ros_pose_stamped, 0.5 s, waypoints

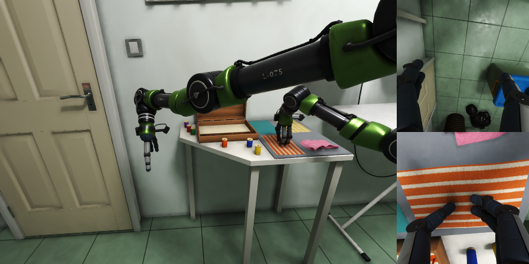R 633 89 803, 0 0 -100, -100 4 0, 25, tips 0 -22 146, 12 21 147, -12 20 147. L 529 682 818, 0 0 -100, -100 0 0, 126, tips 0 75 145, 12 -74 147, -12 -74 147. Base. Camera -145 524 1200, 92 -5 -39, -7 -100 -4
right_pose: {position: {x: 0.6333, y: 0.0885, z: 0.8032}, orientation: {x: -0.693, y: 0.721, z: -0.001, w: 0.001}}
right_gripper: {position: 0.0250}
right_thumb: {thumb_x: 0.0000, thumb_y: -0.0216, thumb_z: 0.1456}
right_index: {index_x: 0.0115, index_y: 0.0205, index_z: 0.1465}
right_middle: {middle_x: -0.0115, middle_y: 0.0205, middle_z: 0.1465}
left_pose: {position: {x: 0.5292, y: 0.6825, z: 0.8182}, orientation: {x: 0.707, y: -0.707, z: 0.000, w: 0.002}}
left_gripper: {position: 0.1261}
left_thumb: {thumb_x: 0.0000, thumb_y: 0.0752, thumb_z: 0.1454}
left_index: {index_x: 0.0115, index_y: -0.0741, index_z: 0.1465}
left_middle: {middle_x: -0.0115, middle_y: -0.0741, middle_z: 0.1465}
base: {forward: 0.0000, left: 0.0000, turn_left: 0.000}

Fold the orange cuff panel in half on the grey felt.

right_pose: {position: {x: 0.6319, y: 0.0882, z: 0.7992}, orientation: {x: -0.693, y: 0.721, z: 0.000, w: -0.001}}
right_gripper: {position: 0.0151}
right_thumb: {thumb_x: 0.0000, thumb_y: -0.0201, thumb_z: 0.1458}
right_index: {index_x: 0.0115, index_y: 0.0119, index_z: 0.1466}
right_middle: {middle_x: -0.0115, middle_y: 0.0118, middle_z: 0.1466}
